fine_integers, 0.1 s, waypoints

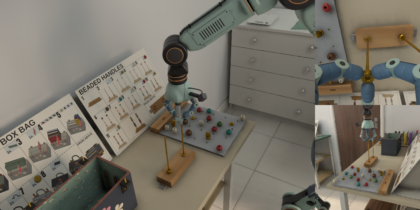R 505 145 999, -1 0 -100, 75 66 -1, 14, tips 0 -15 132, 14 7 132, -13 8 132. Base. Camera 232 906 1610, 35 -75 -56, -93 -36 -10
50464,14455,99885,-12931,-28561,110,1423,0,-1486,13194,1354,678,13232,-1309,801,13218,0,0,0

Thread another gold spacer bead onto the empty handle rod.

50464,14455,94885,-12925,-28554,-78,0,0,-1319,13104,1086,467,13034,-1058,604,13005,-14,0,0
